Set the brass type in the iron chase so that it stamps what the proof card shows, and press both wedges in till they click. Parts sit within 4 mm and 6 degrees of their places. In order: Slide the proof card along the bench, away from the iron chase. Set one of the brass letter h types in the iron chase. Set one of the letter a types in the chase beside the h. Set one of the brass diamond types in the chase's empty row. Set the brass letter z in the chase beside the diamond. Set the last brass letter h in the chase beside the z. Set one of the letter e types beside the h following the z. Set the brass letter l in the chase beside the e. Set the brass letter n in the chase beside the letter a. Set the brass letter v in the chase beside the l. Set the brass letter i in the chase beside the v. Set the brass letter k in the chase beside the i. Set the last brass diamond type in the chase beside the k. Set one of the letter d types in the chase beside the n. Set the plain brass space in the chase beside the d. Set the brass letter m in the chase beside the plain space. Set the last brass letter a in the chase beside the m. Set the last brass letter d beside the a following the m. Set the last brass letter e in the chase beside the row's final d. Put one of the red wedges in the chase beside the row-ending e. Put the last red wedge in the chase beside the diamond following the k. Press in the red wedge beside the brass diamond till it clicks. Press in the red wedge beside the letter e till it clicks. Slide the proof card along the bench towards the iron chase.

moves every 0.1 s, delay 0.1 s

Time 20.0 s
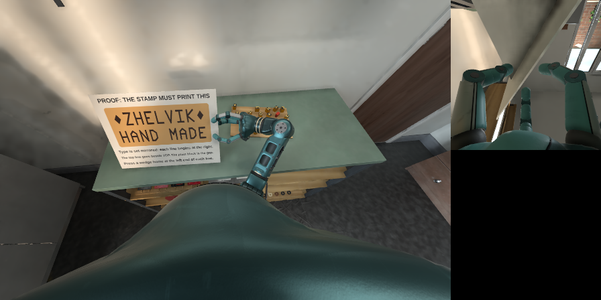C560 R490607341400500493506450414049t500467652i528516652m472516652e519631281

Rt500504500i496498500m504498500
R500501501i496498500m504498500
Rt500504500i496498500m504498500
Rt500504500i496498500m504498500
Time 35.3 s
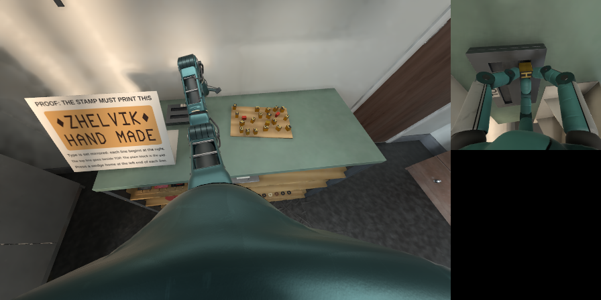C560 R464633387481597485460478411013t500481652i517510652m495503646e481596320

R502504500
R502503500
R502502500
R501502500
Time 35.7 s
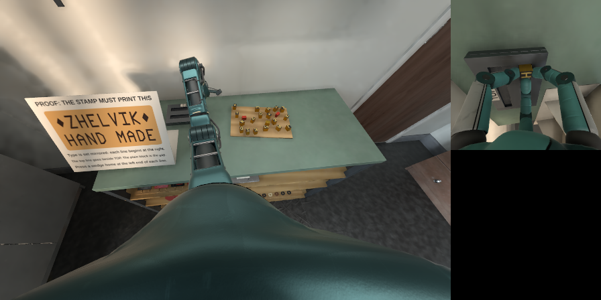C560 R465634387481597485460478411013t500481652i517510652m495503646e481597319

hold
hold
Rt500505498i494496497
Rt500499500i499500500
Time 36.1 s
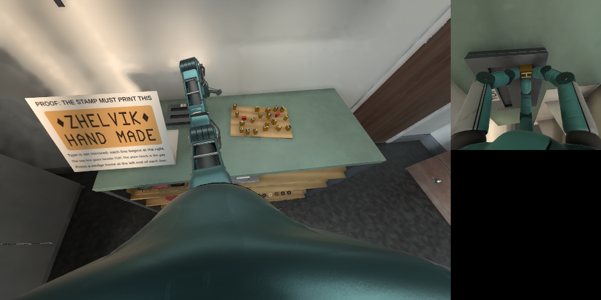C560 R465634387481597485460478411013t500481652i517510652m495503646e482597319

Ri501500500m499501500
Rt500498500i501500500m498501500
Rt500497500i501501499m497502500
Rt500496500i501501499
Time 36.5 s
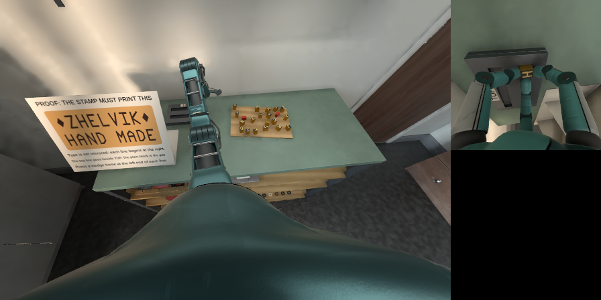C560 R465634387481597485460478411016t500481652i520511653m494504646e482597319

Rt500495501i501501499m497502501
Rt500495501
Rt500495502
Rt500495502i499500500
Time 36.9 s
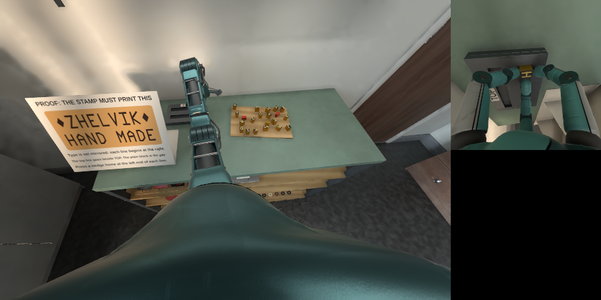C560 R465634387481597485460478411021t500479651i521512652m491505647e482597319

Rt500495502
Rt500494502
hold
R500497501t500494502
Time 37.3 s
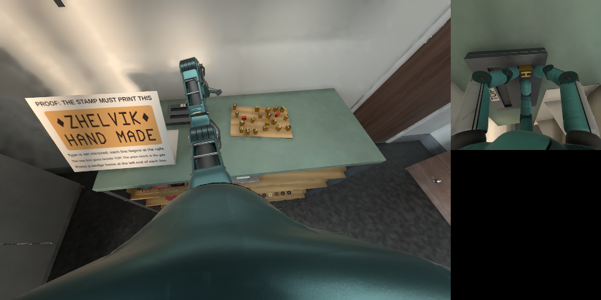C560 R465634387481597485460478411021t500478651i520512652m490506647e482597319

R500490501t500494502
R506482500t500497501
R515478499500502500500t500502500m494503503
R530481498500503498500t500503499i501500500m492505504
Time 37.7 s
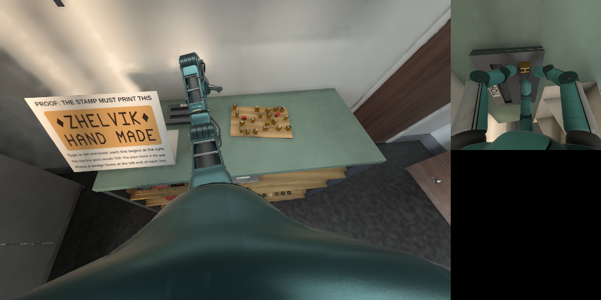C560 R467629387481597485459478411025t500472653i520512652m490506647e482596320

R544487497499505497500t500503499m491505504
R555493495499506497500i501500501m493504503
R562496493499507497500
R565499491499508496500
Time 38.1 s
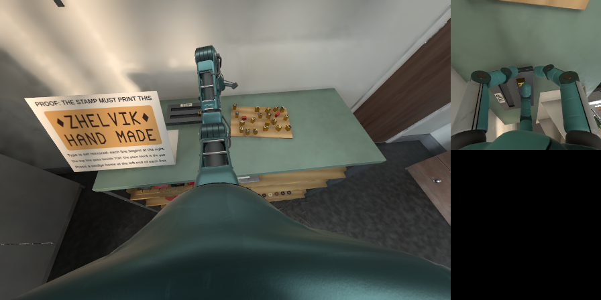C560 R486625385484598486452480415031t500475652i521512652m481511651e490596321

R565500489500508496500
R564502488500508496500
R564502488501508496500
R564502486502509496500
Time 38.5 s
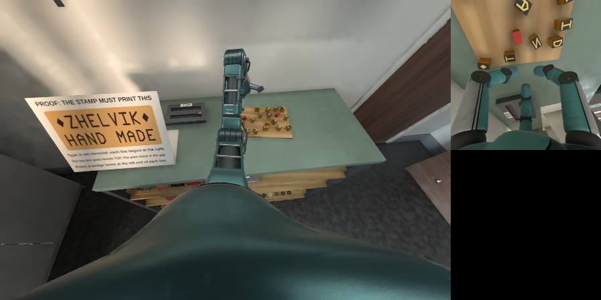C560 R513625380487598487441482421032t500475652i521512653m480512652e503600319

R564502485503509496500
R563502485503508496500
R563501484503508495500
R560501484503508495500
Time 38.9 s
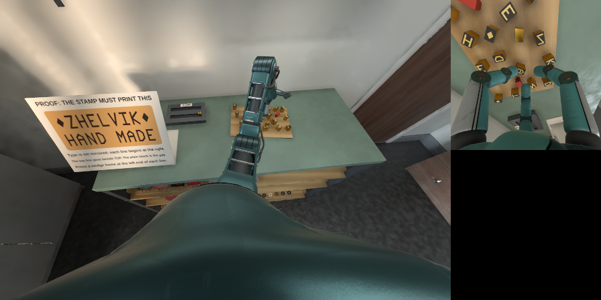C560 R541625374492599493431489429032t500475652i521512653m480512652e516604314

R554501485504507495500
R545502486504506495500
R536504489503505496500
R523508493502503497500
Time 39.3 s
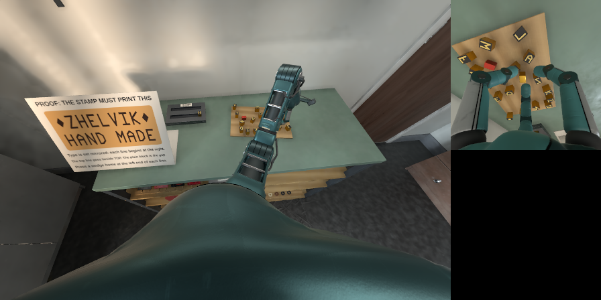C560 R562626368498600499424498436032t500475652i521512653m480512652e526606309

R510512496
R502511499
hold
hold
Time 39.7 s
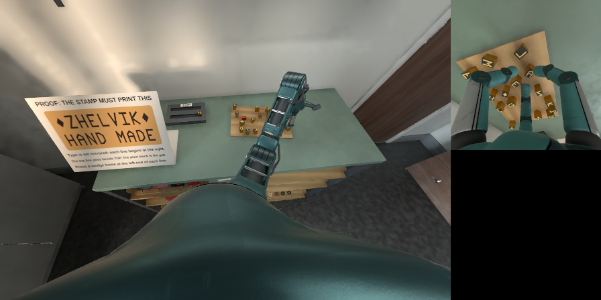C560 R567630367499600500422500437032t500475652i521512653m480512652e528608306

hold
R499504500500502500500
R498508500500503499500
R498511500
R499510500500501500500
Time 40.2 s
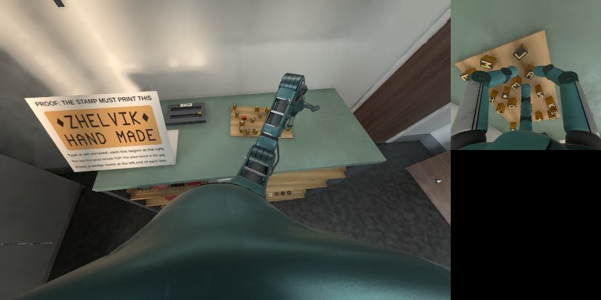C560 R566632367500600500421500439032t500475652i521512653m480512652e527609306

R500509500
R501507500t500502500i497498499m502499500
R500505500t500504500i495497499m503498500
R500503500i495497500
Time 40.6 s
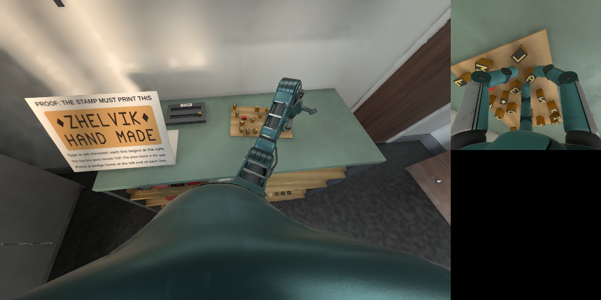C560 R566636367500600500420500439031t500476652i521512653m480512652e527611305

Rt500504500i501500500m504498500
R500501500t500501500i499499500m501499500
Rt500503499i494497497m505497498
Rt500506497i489493495m510494495
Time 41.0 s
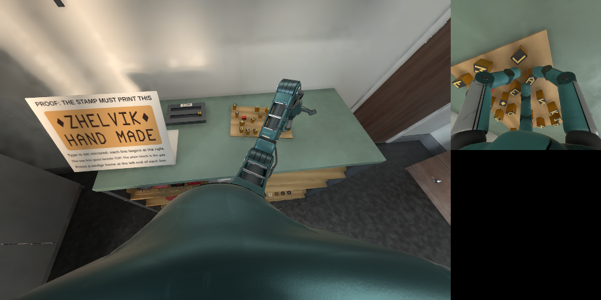C560 R566636367500600500420500439025t500480652i519511653m482510653e527611304

Rt500509496i486492493m513493493
hold
Rt500503498
hold
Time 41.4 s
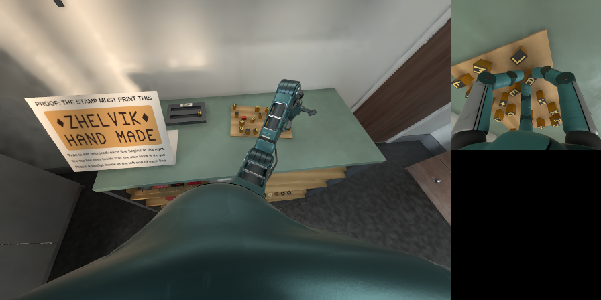C560 R566637367500600500420500439017t500488649i517510652m484509652e527611304

R500499500
R500496500
R500492500
R500484500
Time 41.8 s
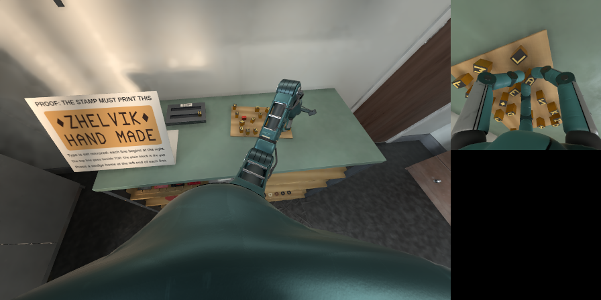C560 R566636367500600500420500439017t500488648i517510652m484509652e527611304

R499478500500501500500
R493477504503505504500
R486480510506510508500
R479486516510516513500
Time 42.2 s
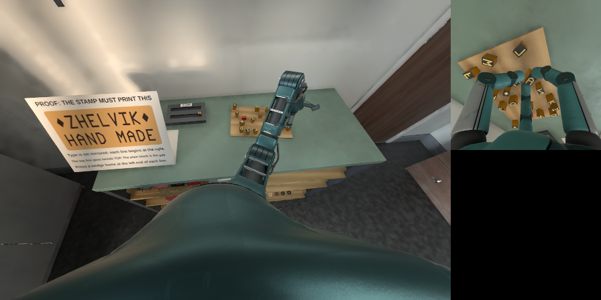C560 R565628367498600502419500442017t500488648i517510652m484509652e528608307

R474491520512521517500
R472495522512524520500
R471496524512525521500
R470497524510526521500
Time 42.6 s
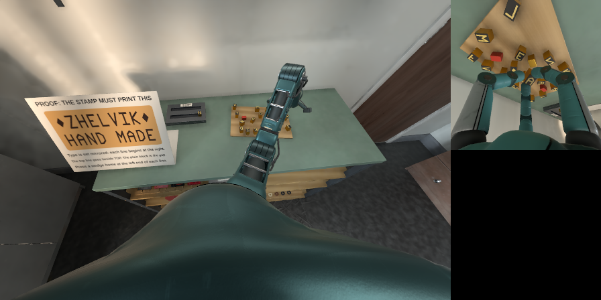C560 R555624376479595521407487466017t500488648i517510652m484509652e527605309

R469498524509526521500
R470497524508526522500
R470498523507526522500
R470498523505526522500
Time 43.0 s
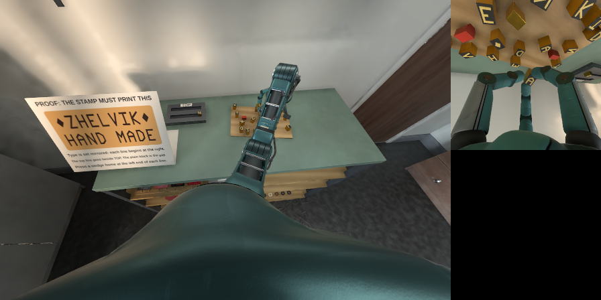C560 R542623387464582545408461498017t500488648i517510652m484509652e525605310

R470499523503526523500
R470499522502526523500
R470499520501526522500
R470499519500526522500
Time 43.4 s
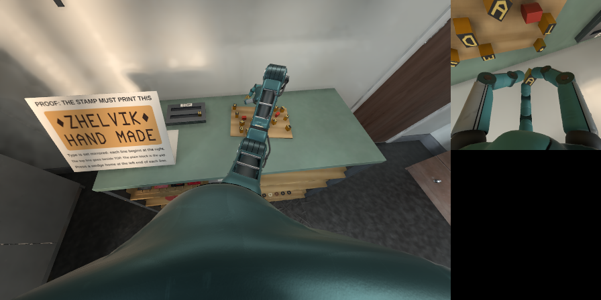C560 R529622397461566564430433526017t500488648i517510652m484509651e520606311

R471499518499526521500
R471500516497526521500
R470500515496525521500
R470500513494525521500
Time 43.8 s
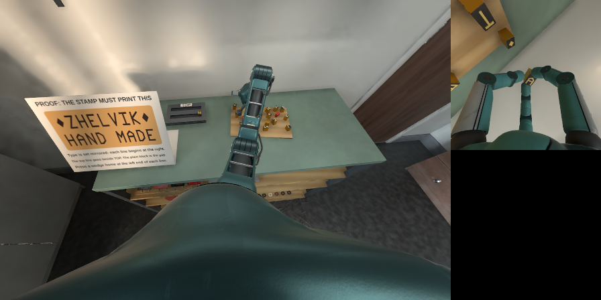C560 R516621405469556577468418547017t500488648i517510652m484509651e514606313

R470501511493525520500
R471501508492525520500
R471501505490524519500
R471500502488524518500
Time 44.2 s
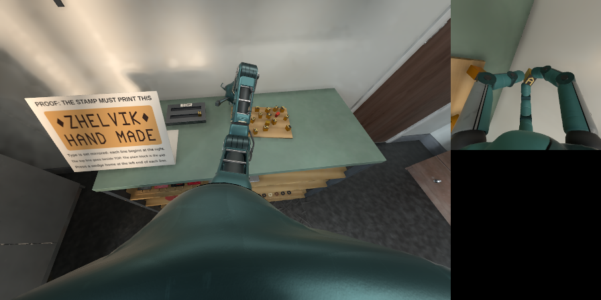C560 R504622410481556581512420559017t500488648i517510652m484509651e508605315

R471500499487524518500
R470500496485525517500
R469501493483524516500
R469500490481524514500
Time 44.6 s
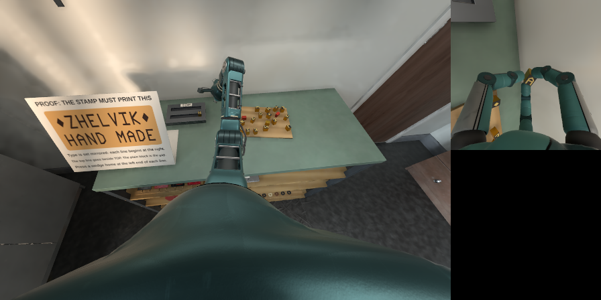C560 R492623410493568573552440560017t500488648i517510652m484509651e501601318

R470499486480524513500
R469499482479524512500
R469500479478523511500
R469500477476523509500
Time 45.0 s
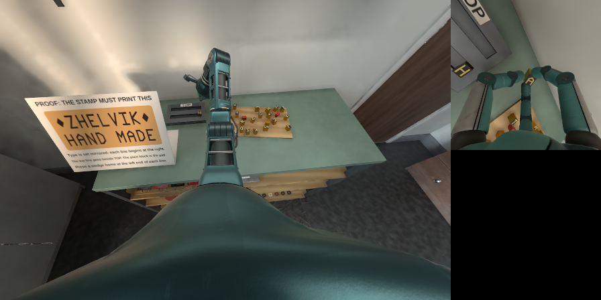C560 R479623404501585552581469549017t500488648i517510652m484509651e495595322

R471500476476523508500
R473500475477521506500
R477501477480519505500
R481503481483515503500
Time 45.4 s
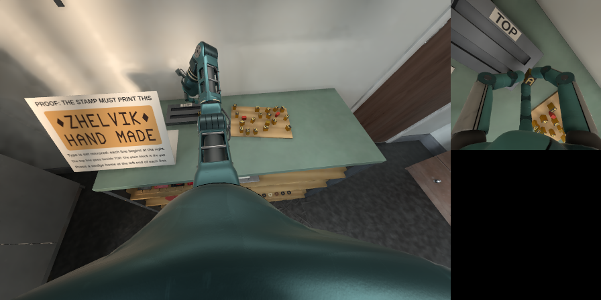C560 R466624393502598520596493526017t500488648i517510652m484509651e489588324

R485506485487512502500
R491509491493507502500
R497511496
R501508500
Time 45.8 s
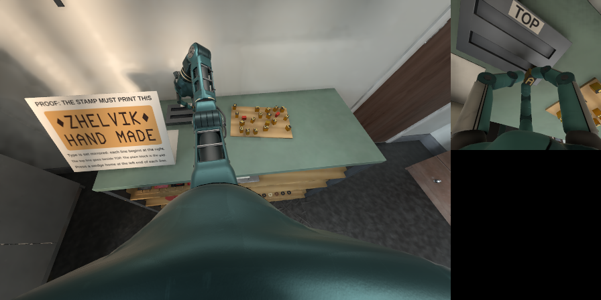C560 R460626386500600501600500510017t500488648i517510652m484509651e486587325

hold
hold
hold
R500504500499499500500
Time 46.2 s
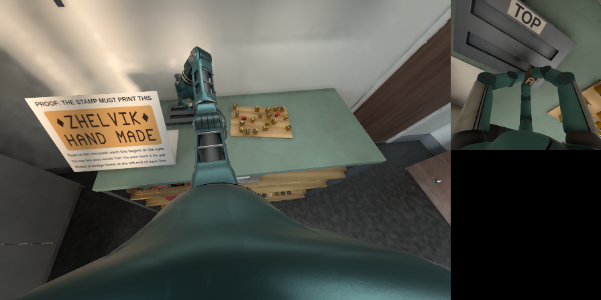C560 R460628386500600501600500509017t500488648i517510652m484509651e486588324

R500508500
R500510500
R501511500
R501509500
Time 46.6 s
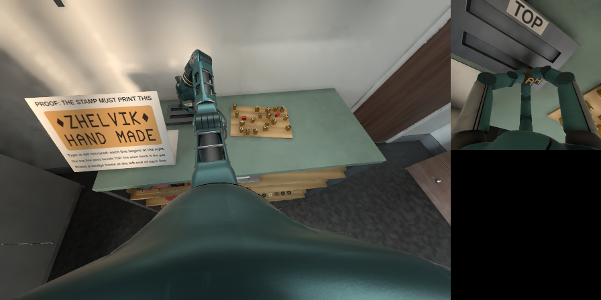C560 R460632386500600500599500510017t500488648i517510652m484509651e486588324

R502506500
R502503500
R502503500
R501502501
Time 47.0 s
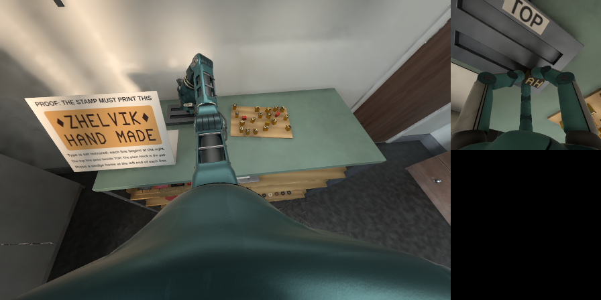C560 R460634386500600500599500510017t500488648i517510652m484509651e487589324

R501502500
hold
hold
hold
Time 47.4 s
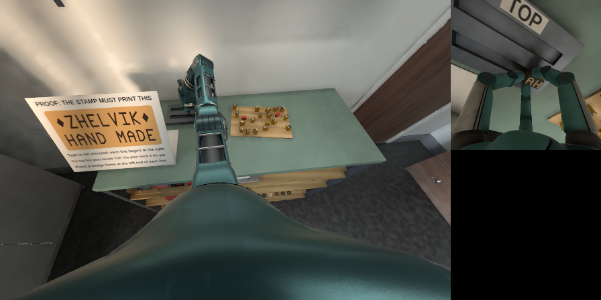C560 R461635386500600500599500510017t500488648i517510652m484509651e487589324

Rt500499501i488493494m511494495
Rt500495502i493496496m506497497
Rt500490504i500500499m499501500
Rt500489504i504502501m495503501
Rt500492503i504502501
Ri504502501m496502501
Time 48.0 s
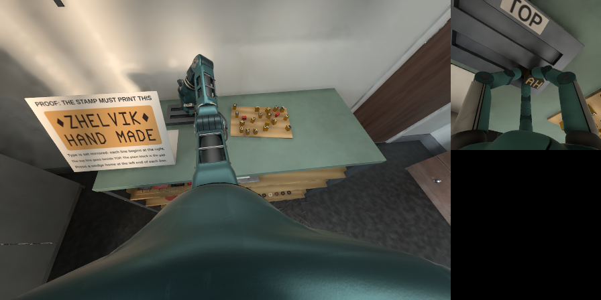C560 R461635386500600500599500510025t500480651i519511652m482511652e487589324

Ri502501500m498501500
Rt500499500
hold
Ri499500500m501500500
hold
R500497500
R500490500
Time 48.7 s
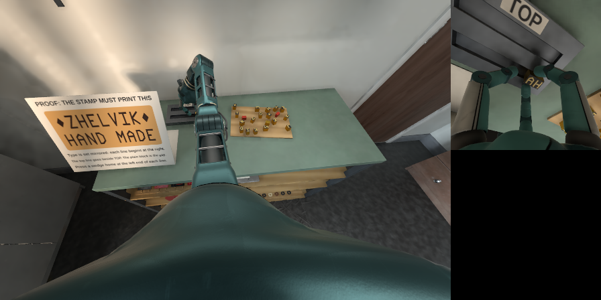C560 R461635386500600500599500510032t500476653i521512652m479512652e487589324

R503484501500501499500
R510480501499504499500
R522481502498508499500
R536486502497513498500
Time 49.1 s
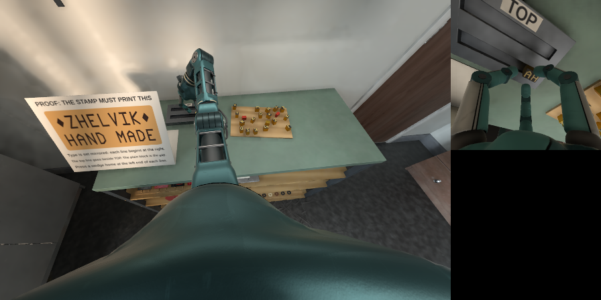C560 R463629386501600499600500508032t500476653i521512652m479512652e488587325

R549492503497518497500
R556496502497522497500
R559498501496524497500
R560499500497524498500
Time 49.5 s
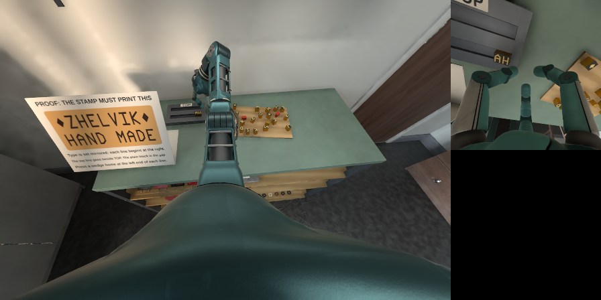C560 R481625387503600495599496484032t500476653i521512652m479512652e497588325

R559500500498525498500
R560502499499526498500
R560502498500526498500
R559501497502525498500
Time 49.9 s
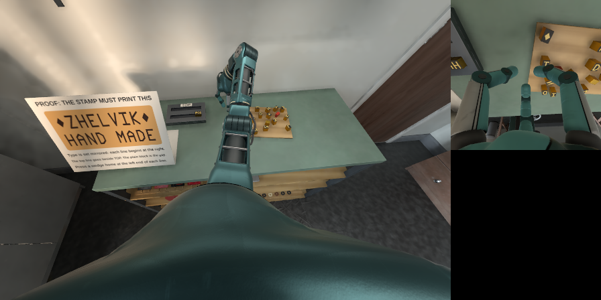C560 R506625387502599490586493449032t500476653i521512652m479512652e510590323

R559501497502525498500
R559501496503526499500
R558501495504525499500
R553500495505523499500
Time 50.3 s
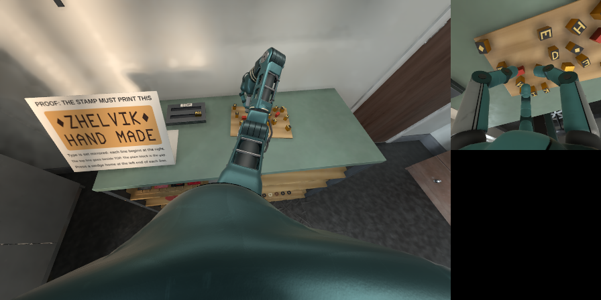C560 R531625385500600492561494421032t500476653i521512652m479512652e522593319

R545501496504520499500
R534504496503515499500
R524508497503510499500
R512511498
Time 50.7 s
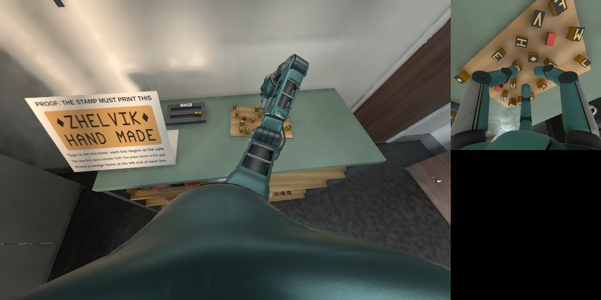C560 R551626383500600498535498406032t500476653i521512652m479512652e531595314

R503510500
R499506500500500500500
hold
hold
